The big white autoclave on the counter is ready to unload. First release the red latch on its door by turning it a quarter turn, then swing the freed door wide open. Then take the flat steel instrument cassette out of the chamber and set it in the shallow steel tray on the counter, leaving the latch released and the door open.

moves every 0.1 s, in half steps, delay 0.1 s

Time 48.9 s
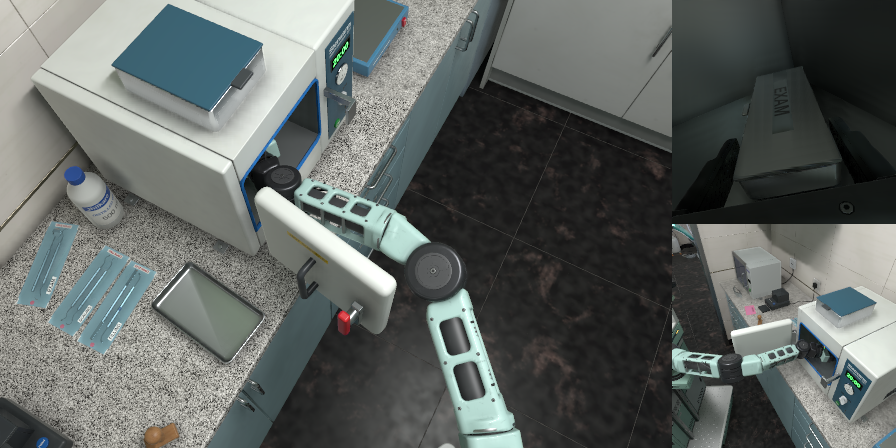C564 R436751425437522575577500564080e546728335

R570494453500472500500
R576494450500470500500
R578494448502470501500
R576494450501472503500
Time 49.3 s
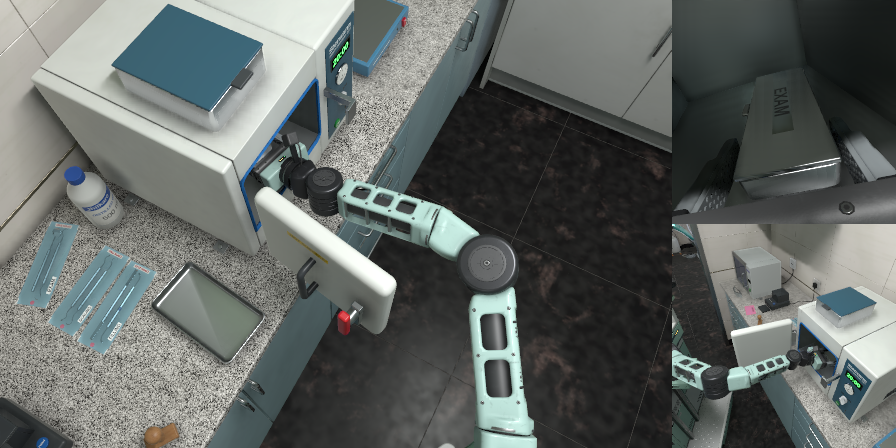C564 R450750416423522560562500579080e569724334

R570494452502474501500
R561494459502478501500
R554496464502482501500
R540500471499488502500
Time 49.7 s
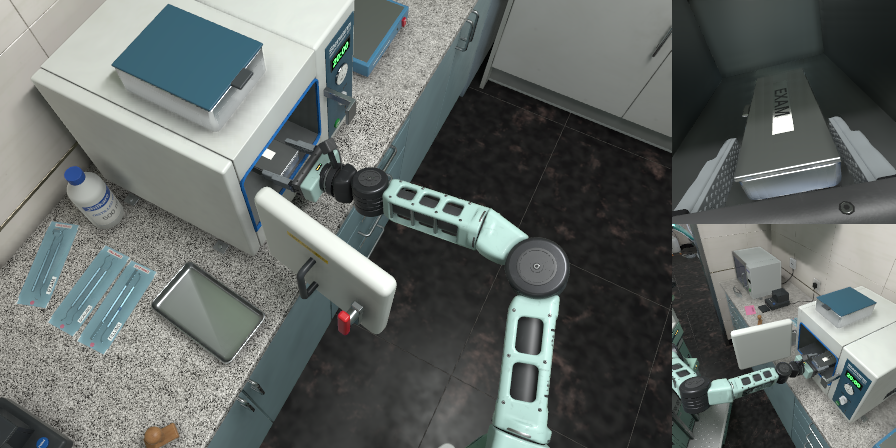C564 R464750407414522546547500588080e584721331

R527502481500494500530
R511500489
hold
hold
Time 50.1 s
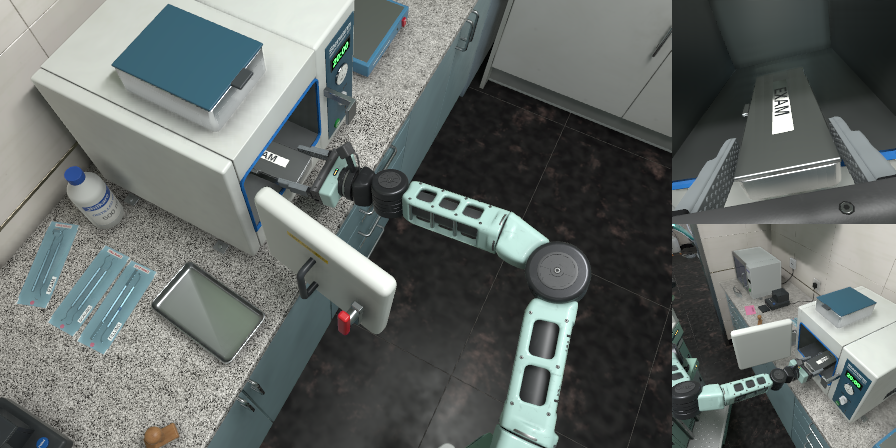C564 R469751404412522543544500590080e588721329

hold
hold
hold
R500498496
hold
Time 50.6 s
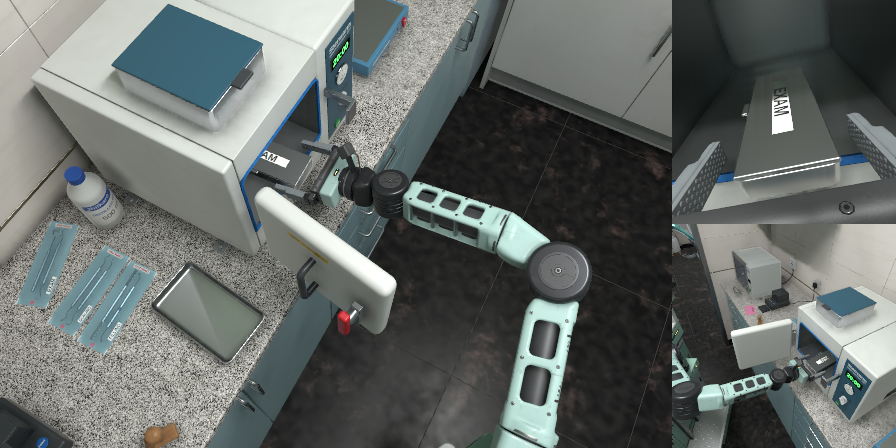C564 R469751404412522543544500590110e588721329

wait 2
R496498498499498497500
R493502501497498492500
R488506503494500484500
R482510506490500478500
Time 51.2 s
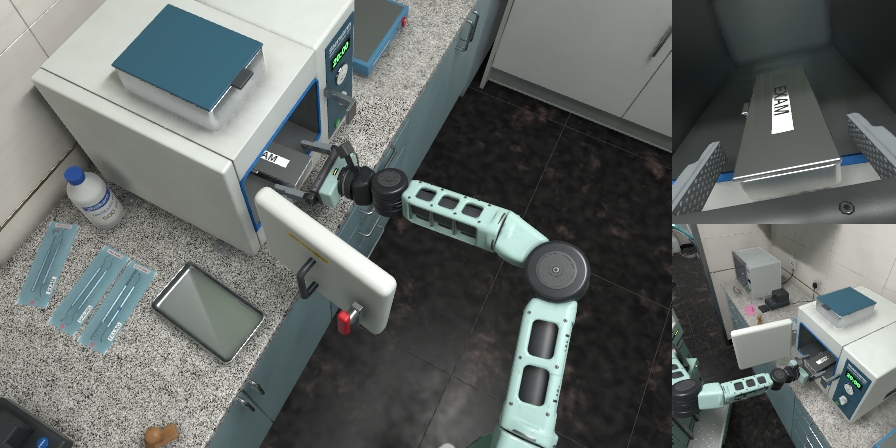C564 R469751405413526541543500590110e584715329

R477510508486500472500
R476510511486502472500
R476506511488502473500
R477506512489500476500
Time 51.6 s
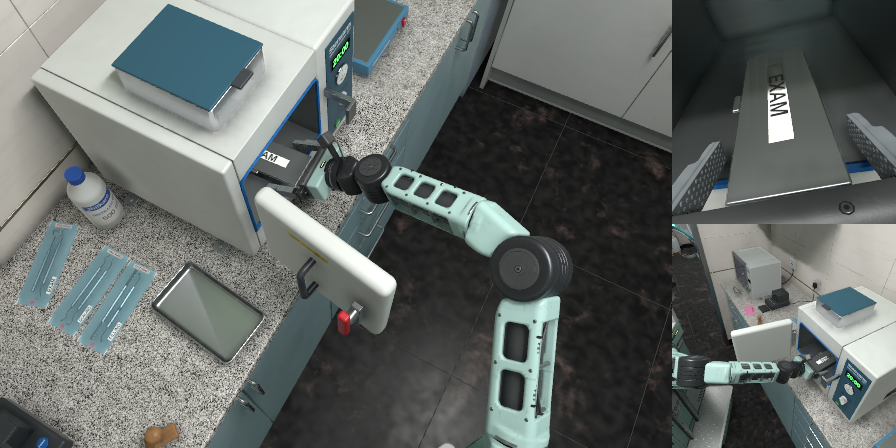C564 R464754407419545538543501590110e562698324

R479502508493500482500
R482502506496502490500
R490502502498502495500
hold
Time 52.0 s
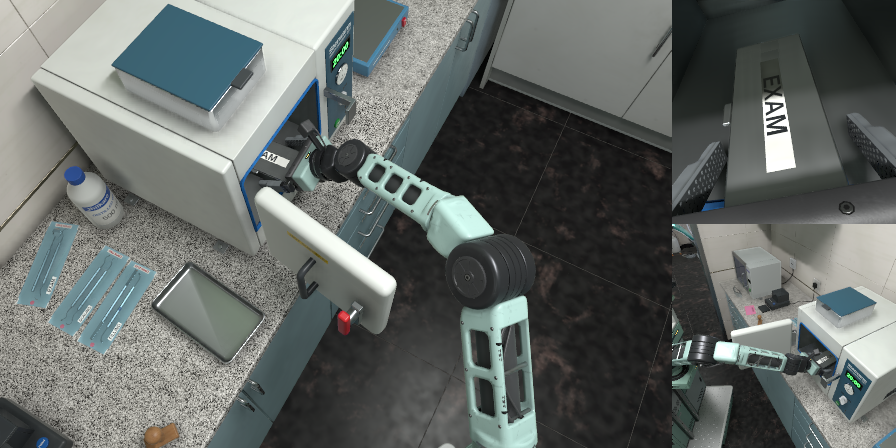C564 R460755409425555536544501590110e551695322

R501498498
R502498496500500500460
R502498496500500500460
R499498497500500500460
hold
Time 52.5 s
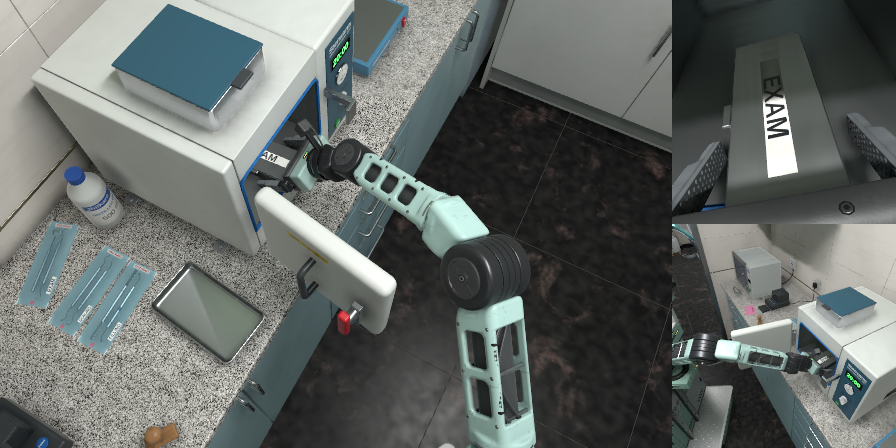C564 R460755409425556536544501590110e550695322

hold
R501498498502500501460
R502496496502500501490
R507490494500500500490
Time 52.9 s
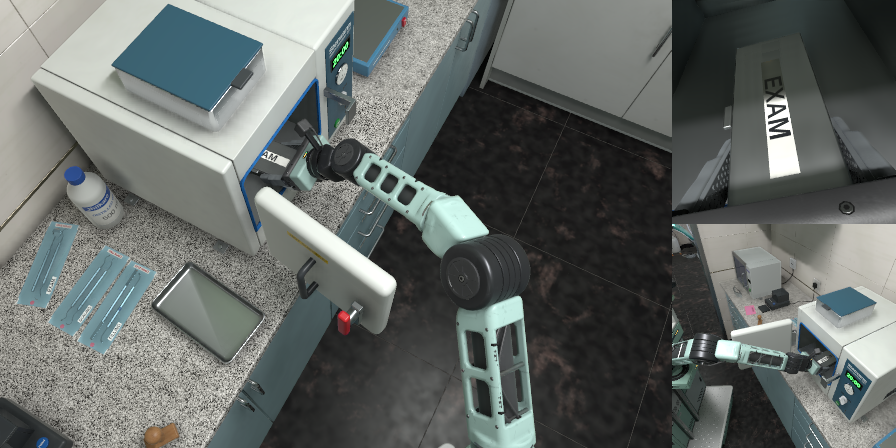C564 R460755409425556536544500590080e551695322

R510484491500500500490
R509484493
R502490494
hold
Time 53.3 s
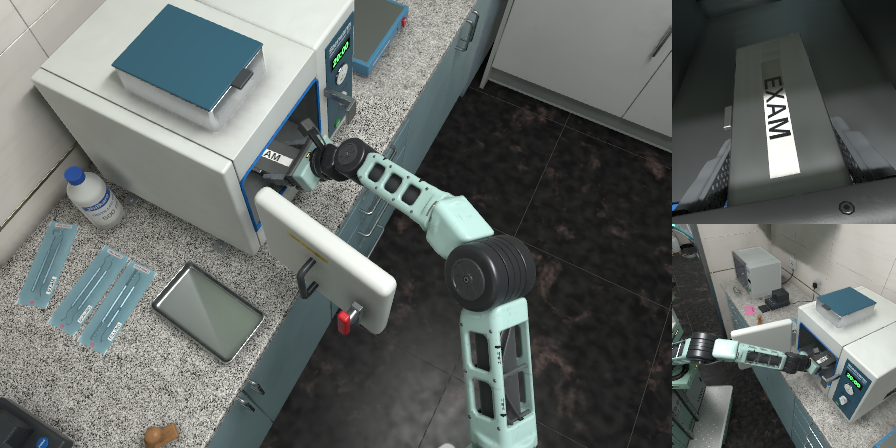C564 R461754408425556536544501590080e552693321

R499494497
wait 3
R507490494502502501500
R516480487502506501500
R530460480500514500500
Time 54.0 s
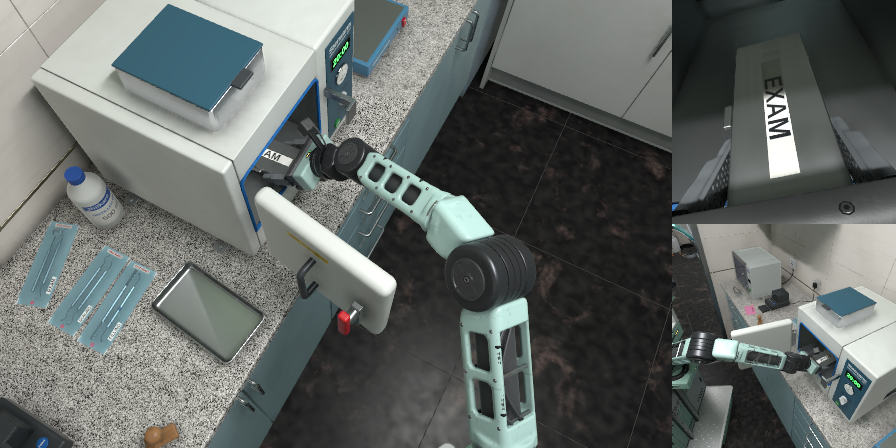C564 R462753408426556537545500589080e553691319

R540444471500520500500
R551428461500524500500
R562422452500528500500
R570426443500530500500
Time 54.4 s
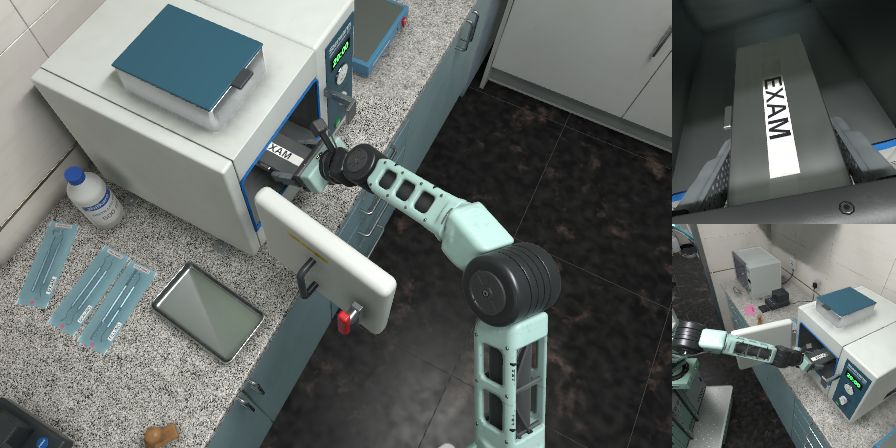C564 R472741402432556548558500582080e557676305

R577438437499530497500
R580448434497530497500
R580450434497528497500
R577446431499526497500
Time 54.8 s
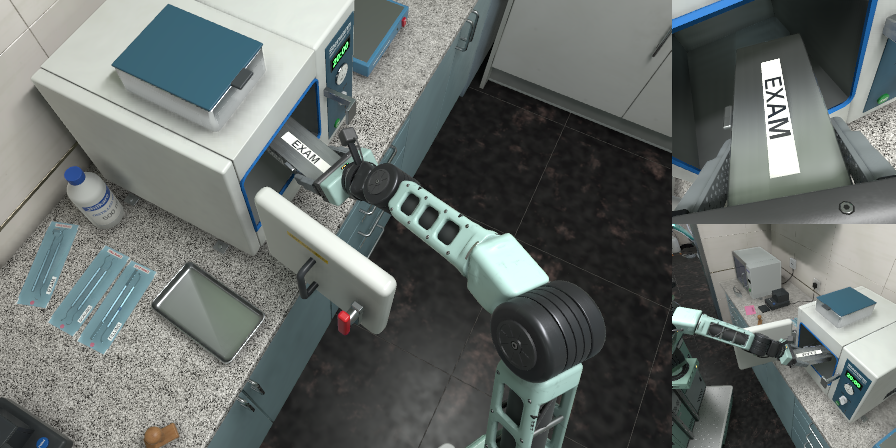C564 R488729390445557561574500567080e558661282

R570440432500520500500
R548424433501512503500
R521408440501502503500
R493396449504492502500
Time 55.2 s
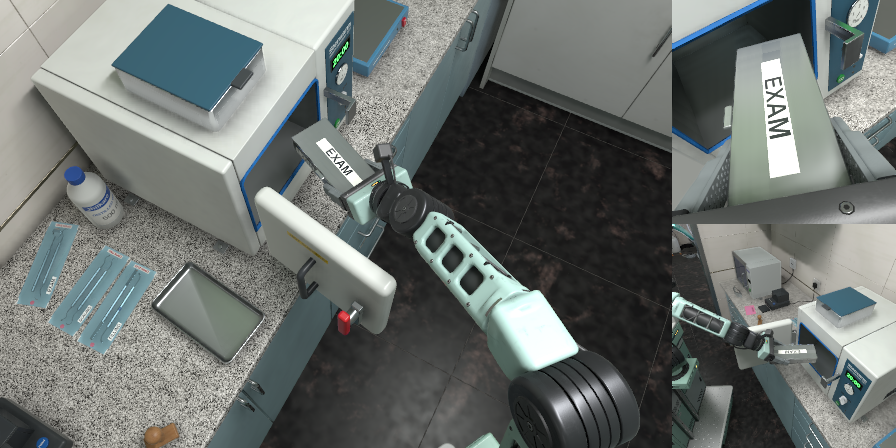C564 R500716376453557567582500558080e557654259

R479392456504484502500
R474390459501482503500
R470392457501480503500
R453408452502478501500
